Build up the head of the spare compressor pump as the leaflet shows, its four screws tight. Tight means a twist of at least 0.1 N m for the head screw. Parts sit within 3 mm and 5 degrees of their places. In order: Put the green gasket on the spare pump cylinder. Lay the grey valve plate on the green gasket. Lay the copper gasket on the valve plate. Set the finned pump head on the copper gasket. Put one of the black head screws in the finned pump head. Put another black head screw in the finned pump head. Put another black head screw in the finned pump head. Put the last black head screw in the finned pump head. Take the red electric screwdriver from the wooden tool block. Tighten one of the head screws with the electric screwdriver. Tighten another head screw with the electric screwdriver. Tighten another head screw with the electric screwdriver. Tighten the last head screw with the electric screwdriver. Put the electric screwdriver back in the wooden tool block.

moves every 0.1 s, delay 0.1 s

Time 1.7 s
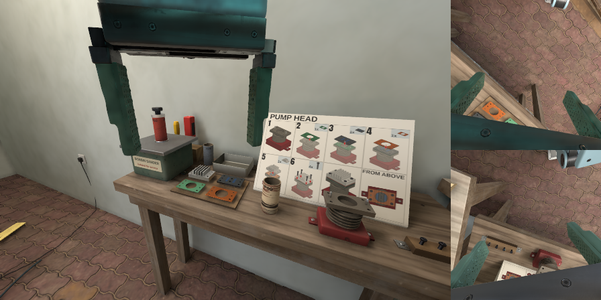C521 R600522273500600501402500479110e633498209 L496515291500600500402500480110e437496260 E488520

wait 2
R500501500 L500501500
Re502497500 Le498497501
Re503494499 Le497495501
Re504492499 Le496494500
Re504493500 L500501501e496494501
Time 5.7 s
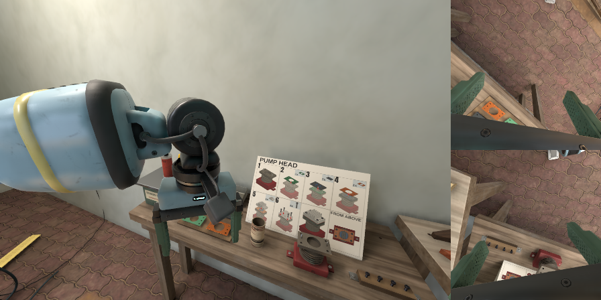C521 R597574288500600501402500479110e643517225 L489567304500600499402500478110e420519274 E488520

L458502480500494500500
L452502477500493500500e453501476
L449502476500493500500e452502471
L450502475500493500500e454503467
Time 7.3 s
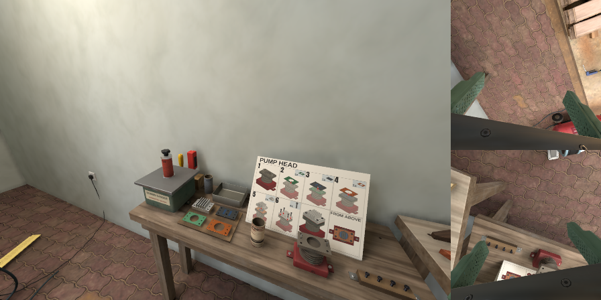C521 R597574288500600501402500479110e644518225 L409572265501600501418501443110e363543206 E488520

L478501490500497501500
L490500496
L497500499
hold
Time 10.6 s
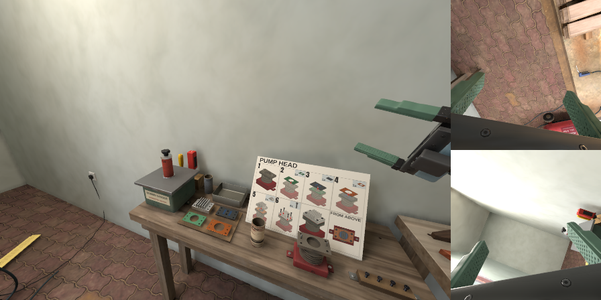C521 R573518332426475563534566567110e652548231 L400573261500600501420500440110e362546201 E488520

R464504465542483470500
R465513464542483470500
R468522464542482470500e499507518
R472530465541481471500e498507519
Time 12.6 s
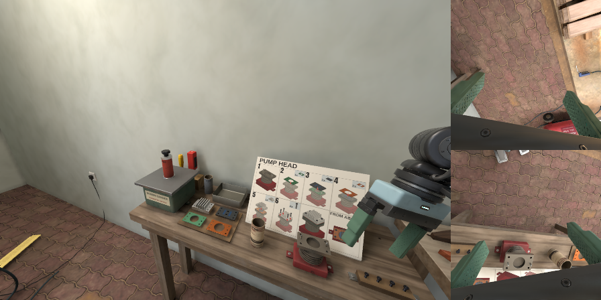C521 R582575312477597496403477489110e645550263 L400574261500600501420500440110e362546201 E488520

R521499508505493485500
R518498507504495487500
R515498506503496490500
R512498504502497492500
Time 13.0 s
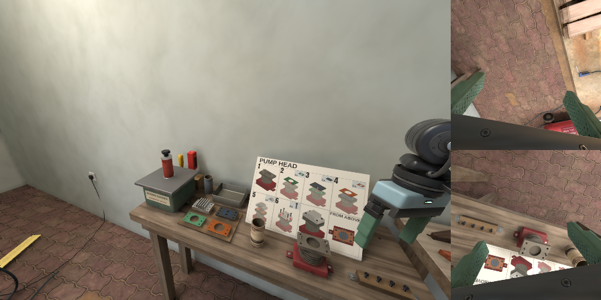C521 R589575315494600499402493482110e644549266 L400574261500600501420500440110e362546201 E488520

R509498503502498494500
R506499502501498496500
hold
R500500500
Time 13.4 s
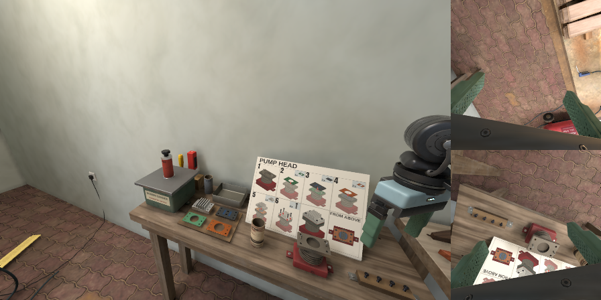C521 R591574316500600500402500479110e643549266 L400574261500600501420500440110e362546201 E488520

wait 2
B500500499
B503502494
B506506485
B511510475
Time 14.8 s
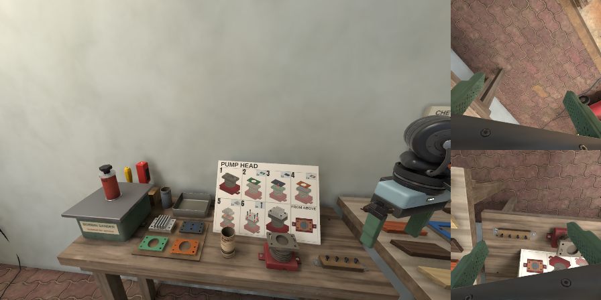C521 R591574315500600501402500479110e643549266 L400574261500600501420500440110e362546201 E488520

B536530420
B537531418
B536531418
B536530418
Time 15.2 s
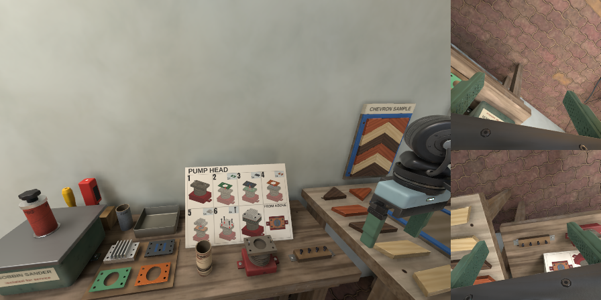C521 R591574315500600500402500479110e643549269 L401574261500600501420500440110e365546195 E488520

B534529421
B533528425
B531527430
B528525435
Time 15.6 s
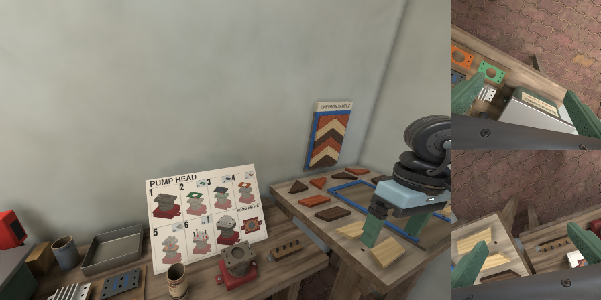C521 R591574315500600501402500479110e643549266 L400574261500600501420500440110e362546201 E488520

B525522442
B522520448
B519517457
B515513465
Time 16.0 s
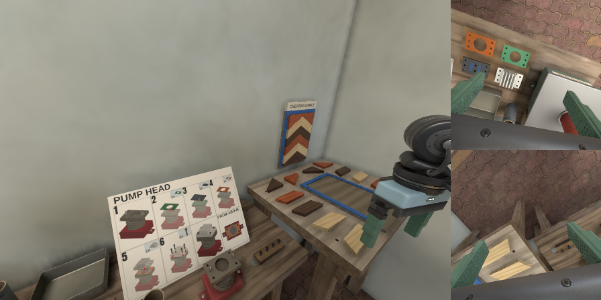C521 R591574315500600500402500479110e643549267 L401574261500600501420500440110e363546198 E488520

B510510475
B506506484
hold
hold
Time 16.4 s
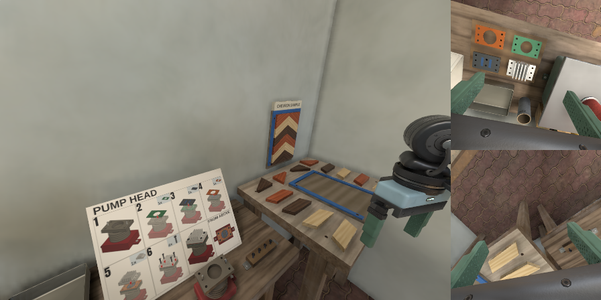C521 R591574315500600500402500479110e643549266 L400574261500600501420500440110e362546201 E488520

hold
B500500499 E508506
E532524
E565549
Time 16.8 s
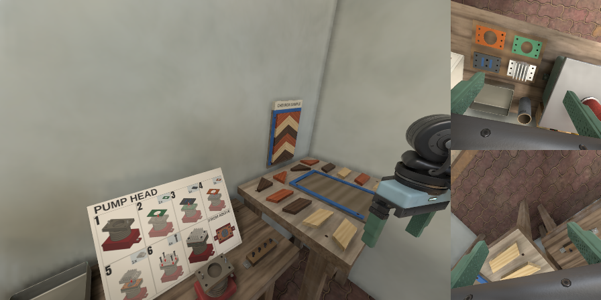C524 R597573309500600500401500486110e645548257 L403573268500600501416500446110e361545210 E492523

E596571
E611583
E607579
E583562
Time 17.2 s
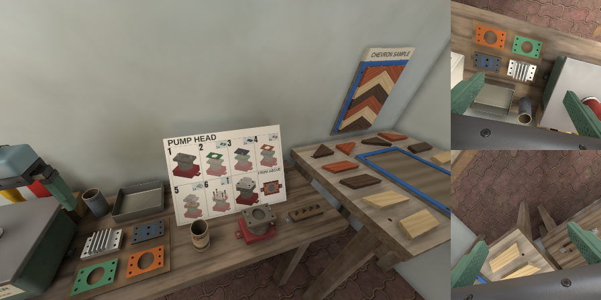C543 R622566263500600500405500530110e643541195 L430566310500600501401500487110e367538276 E517542

hold
hold
hold
hold
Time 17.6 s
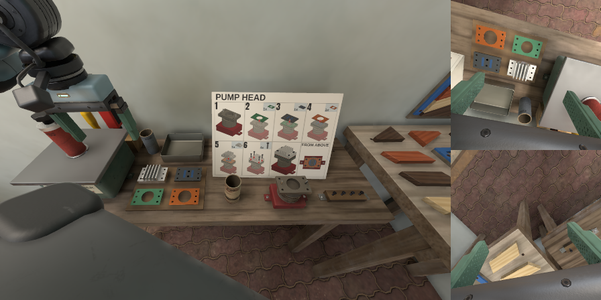C548 R625565250500600500409500541110e638540180 L439564319500600501400500499110e373537293 E524547

hold
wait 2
L500509499
L500520498
L500535497
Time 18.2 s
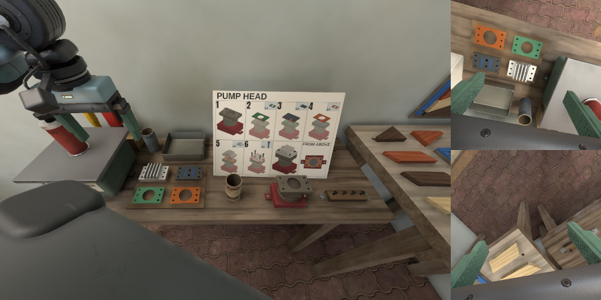C548 R625565250500600500409500541110e638540180 L440570318500600501400500499110e372538292 E524547

L501545496
L501552495
L501555494
L501555493500500500500
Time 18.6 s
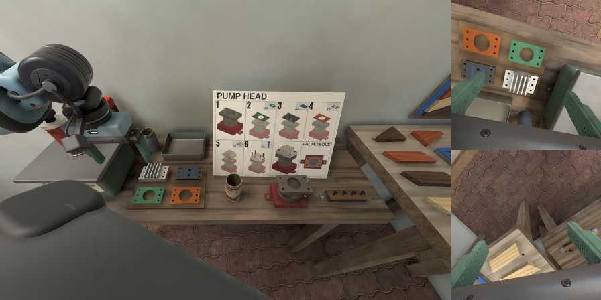C548 R625565250500600500409500541110e638540180 L440593316500600500400500499110e369543288 E524547

L502554492
L501551494500500500500
L501547496
L500536498
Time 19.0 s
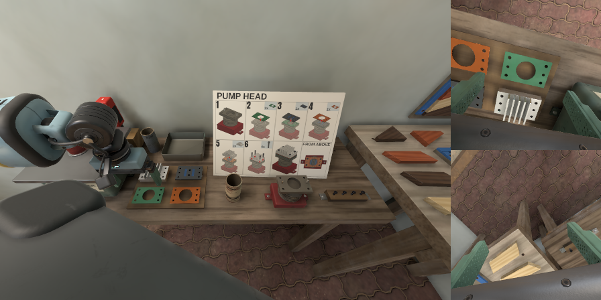C548 R625565250500600501409500541110e638540180 L440611313500600500400500499110e369546288 E524547

L500523499
L500511500
hold
hold
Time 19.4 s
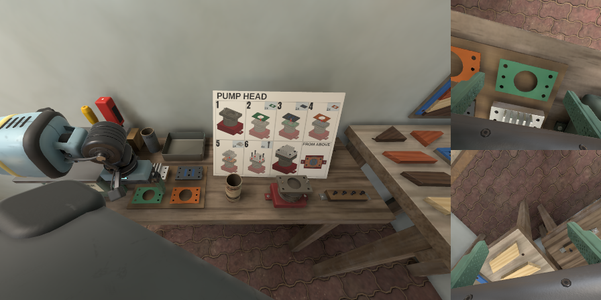C548 R625565250500600500409500541110e638540180 L440618313500600500400500499110e370547289 E524547

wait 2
L500505501500501500500
L500511503500501501495
L499516504500501501500
L499517503500501500500
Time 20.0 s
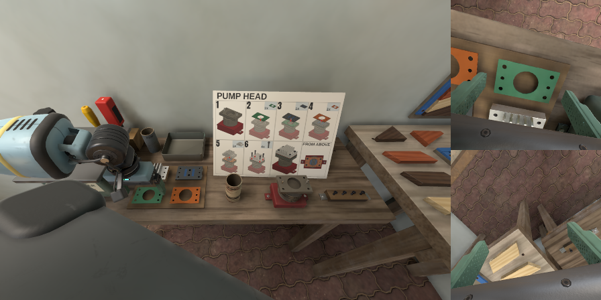C548 R625565250500600500409500541110e638540180 L440622314499600500400499500105e371547290 E524547

L500515501
L500511500
L500506501
L500502500500500500497
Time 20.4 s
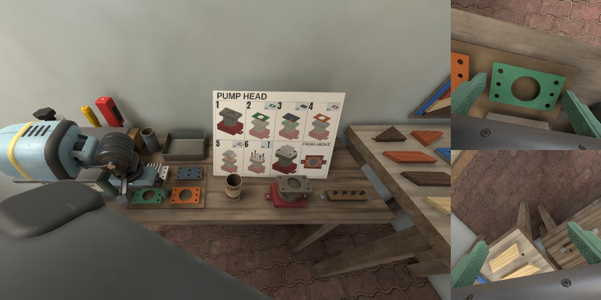C548 R625565250500600500409500541110e638540180 L440627315500600500400500501105e372548291 E524547

hold
L500500500500500500495
hold
L500500500500500500495
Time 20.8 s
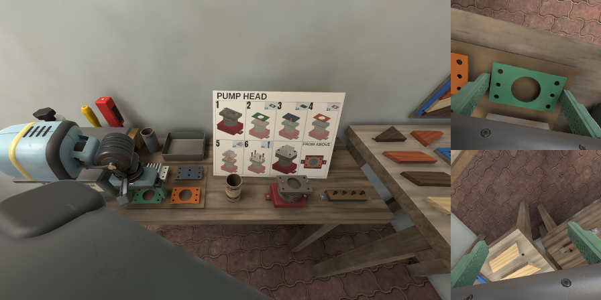C548 R625565250500600500409500541110e638540180 L440627315500600500400500501097e372548291 E524547

hold
L500500500500500500495
hold
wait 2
L500490500
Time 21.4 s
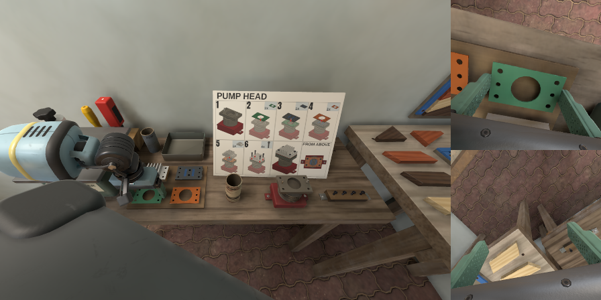C548 R625565250500600500409500541110e638540180 L440626315499600500400499501093e372548291 E524547

L501479500
L505467502
L510460506
L523464513
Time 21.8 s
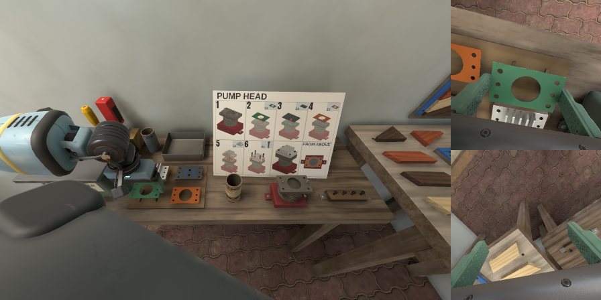C548 R625565250500600500409500541110e638540180 L442614316500600501400500501093e371546291 E524547

L536473519499499500500
L546481520
L551485516e543491544
L554488508e547490541
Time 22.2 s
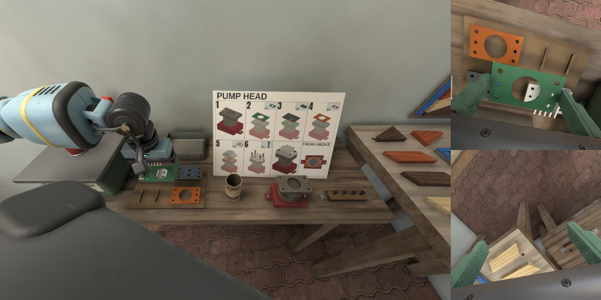C548 R625565250500600500409500541110e638539179 L460605323499600499400499500093e386544308 E524547

L556489502
L555490498500500499500
L555490497
L555491497
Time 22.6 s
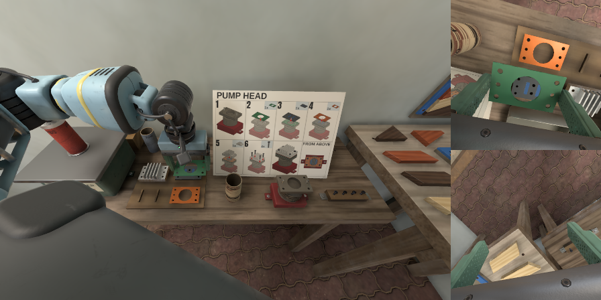C548 R625564250500600500409500541110e638539180 L487599323499600500400499500093e408541322 E524547

L555491497e554492518
L556491497500501499500e556492514
L556493497e554494510
L556495496e556497506
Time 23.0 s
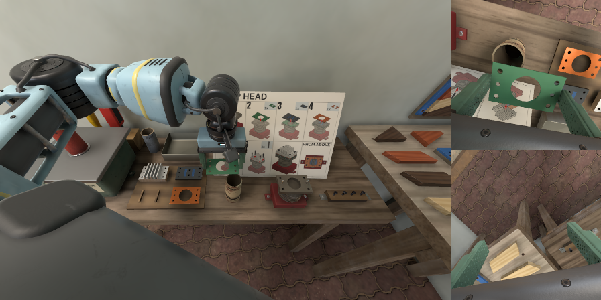C548 R625564250500600500409500541110e638539180 L508597322500600499400500501093e432538328 E524547

L556495496e555498502
L555499495e554500498
L555502495e555501494
L556502495
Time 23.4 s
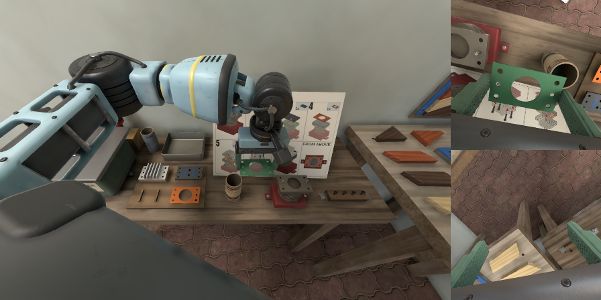C548 R625565250500600500409500541110e638540180 L532596320500600499400500501093e456538328 E524547

L554504494501499500500
L548504494
L540504496
L527507498500500499500
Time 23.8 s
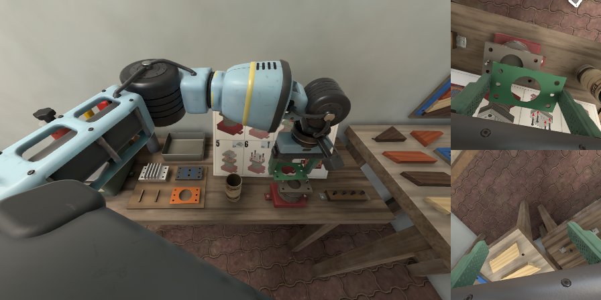C548 R625565250500600500409500541110e638540180 L554598318499600500400499500093e477540321 E524547

L514510499
L505508500
hold
hold
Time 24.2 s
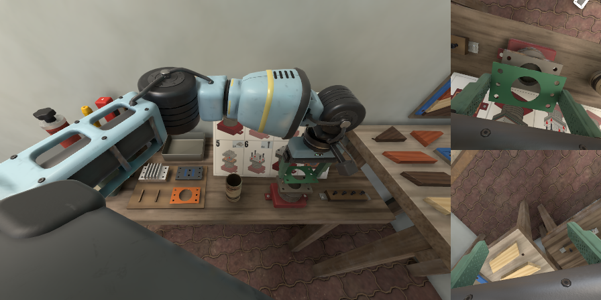C548 R625565250500600500409500541110e638540180 L557600318500600500400500500093e480541319 E524547

hold
hold
hold
L499500501
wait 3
L500501500
L500503498
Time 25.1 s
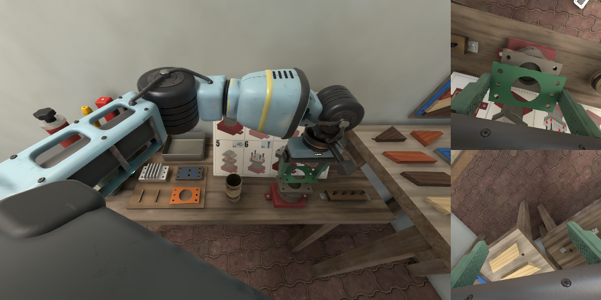C548 R626565250500600500409500541110e638540180 L556600318500600500400500500093e480541320 E524547

L499504497
L499505497500501500500
L499505498
L499505497
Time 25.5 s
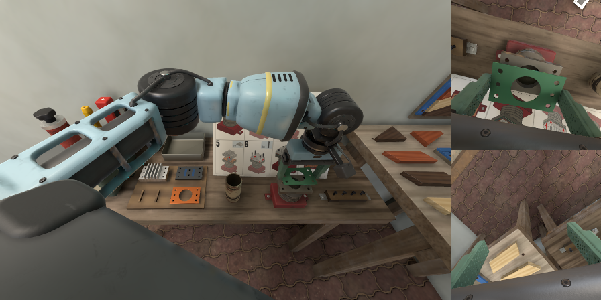C548 R626565250500600500409500541110e638540180 L556602317500600500400500500093e480543320 E524547

L499504497
L499504498500501500500
L499505499
L500506499
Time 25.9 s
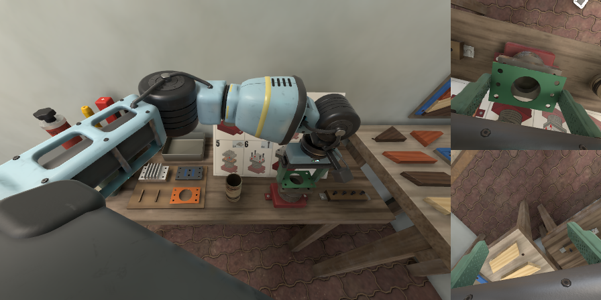C548 R626565250500600500409500541110e638540180 L556604316500600500400500501093e479543320 E524547

L500506500
L500505500
L500505500
L500506500
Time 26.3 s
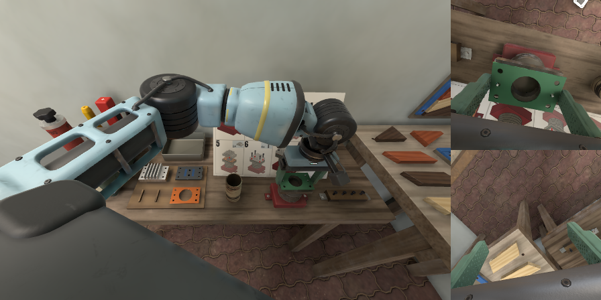C548 R625565250500600500409500541110e638540180 L555607316500600500400500501093e480545320 E524547

L500506500
L500505500
L500504500
hold
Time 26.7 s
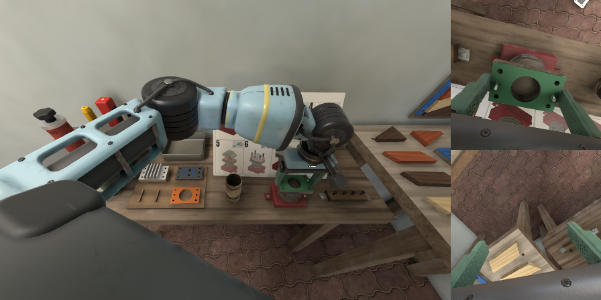C548 R626565250500600500409500541110e638540180 L556609316500600500400500501093e480546320 E524547

hold
hold
Le500490500
Le502481499
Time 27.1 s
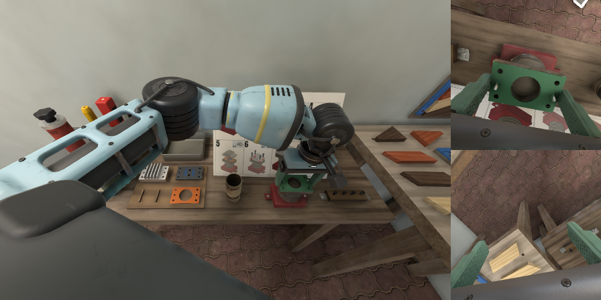C548 R626565250500600500409500541110e638540180 L556609316500600500400500501093e480544320 E524547

Le502479498
Le505478496
hold
Le502491498
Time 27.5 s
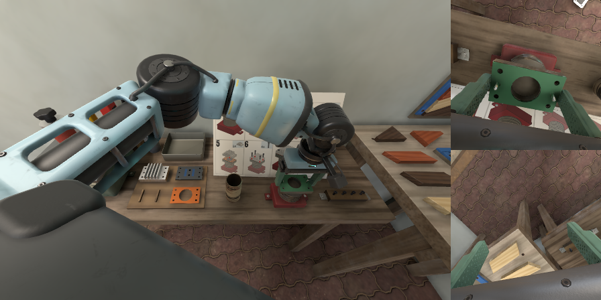C548 R626565250500600500409500541110e638540180 L556609316499600500400499501093e482536319 E524547

hold
hold
L500500500500500500500
hold
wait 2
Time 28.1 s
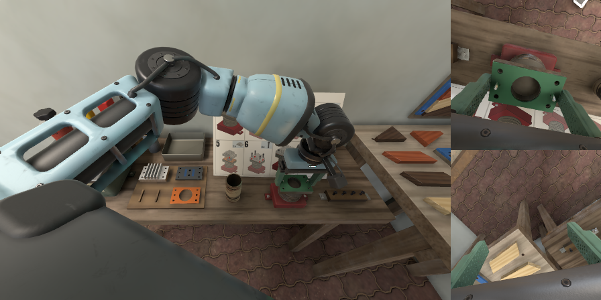C548 R626565250500600500409500541110e638540180 L555609316499600500400499501093e482534318 E524547

L500500500500500500511
hold
hold
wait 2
L500496500
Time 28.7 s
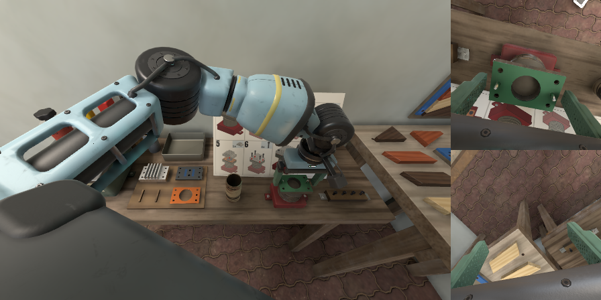C548 R626565250500600500409500541110e638540180 L555609316499600500400499501104e482534318 E524547

L500489500500500499506
L495482502
L486477504
L475482507501500500500
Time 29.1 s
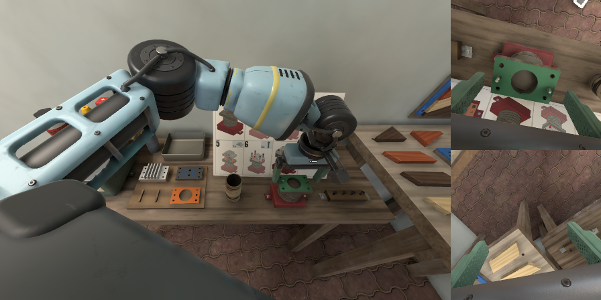C548 R626565250500600501409500541110e638540180 L552601317500600500400500501110e478530319 E524547

L465492510
L457500512500499500500
L452502514
L449503514e451495510
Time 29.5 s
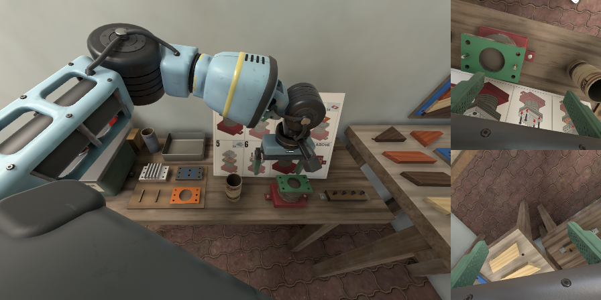C548 R626565250500600500409500541110e638540179 L533600322501600501400501500110e461527325 E524547

L450503514e454494506
L450504513500499501500
L450505513
L450507513
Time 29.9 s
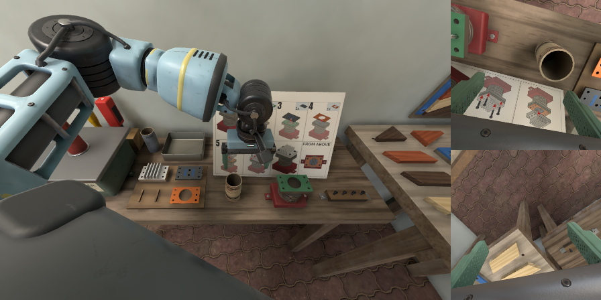C548 R625564250500600501409500541110e638540180 L511602327501600501400501500110e440526327 E524547

L450510512
L450512511e454507494
L451512511e455506491
L452513512e458508489
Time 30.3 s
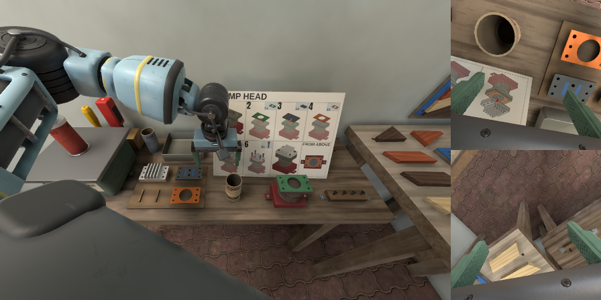C548 R626565250500600501409500541110e638540180 L493607332501600501400501500110e419530325 E524547

L452514512e459511487
L457515510e463510486
L464517508e472509488
L477518505
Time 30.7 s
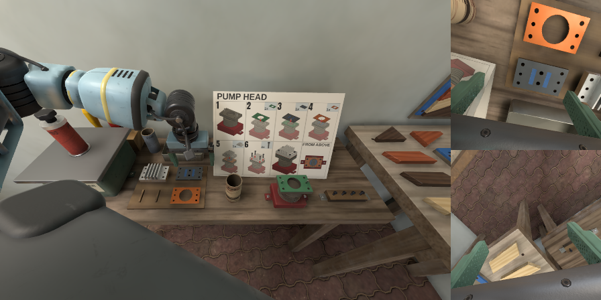C548 R626565250500600500409500541110e638540179 L474613336501600500400501500110e404534319 E524547

L489516504
L497513502
hold
hold
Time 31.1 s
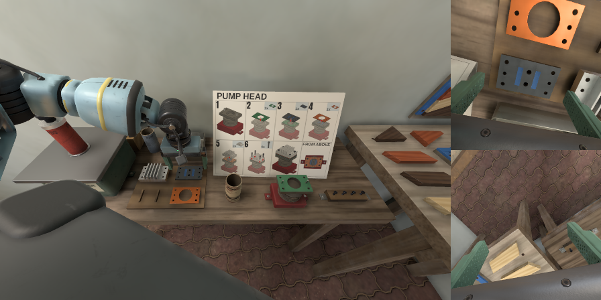C548 R625565250500600500409500541110e638540179 L471618337500600500400500500110e402536319 E524547

hold
hold
L500500499
L501500499
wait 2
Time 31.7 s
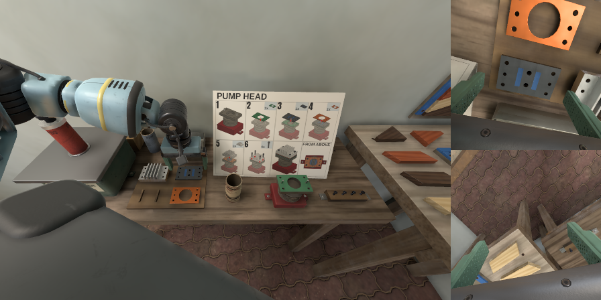C548 R625565250500600500409500541110e638540180 L472618337500600500400500499110e402536319 E524547

L500501500500500500497
L499506500
L498512499500501500500
L498515500
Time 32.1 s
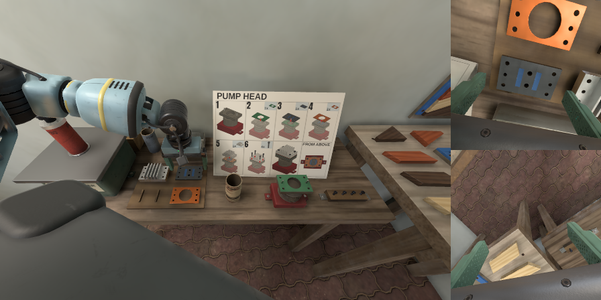C548 R625565250500600500409500541110e638540180 L471621336500600500400500500107e402537319 E524547

L499515500500501500496
L500514500
L500512500
L500507500
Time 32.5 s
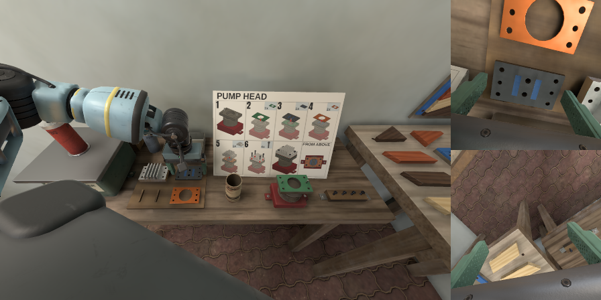C548 R625565250500600500409500541110e638540180 L471626336500600500400500501103e403540320 E524547

hold
hold
L500499500500500500460
L500500500500500500460
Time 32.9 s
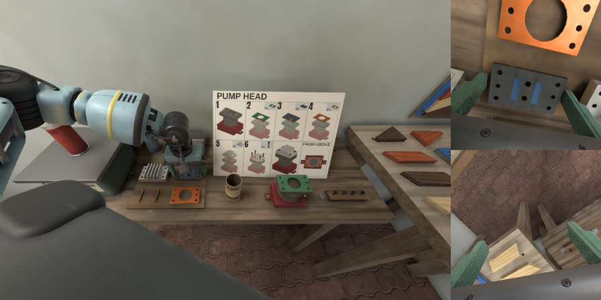C548 R625565250500600500409500541110e638540180 L471627336500600500400500501103e403540320 E524547

L500500500500500500460
L500500500500500500490
L500500500500500500490
L500500500500500500490
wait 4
L500491500
L501481500
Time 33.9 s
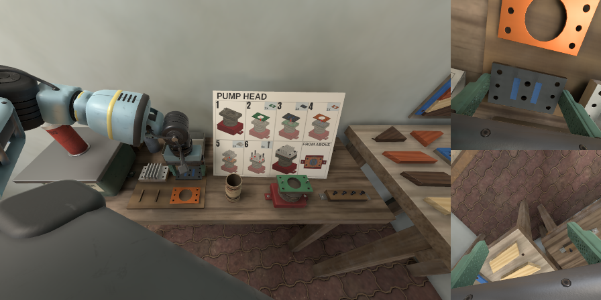C548 R625565250500600500409500541110e638540179 L471626336500600500400500501093e403539320 E524547

L504468500e499483498
L509460499e502482499
L522461498e513482504
L535470496e529484511
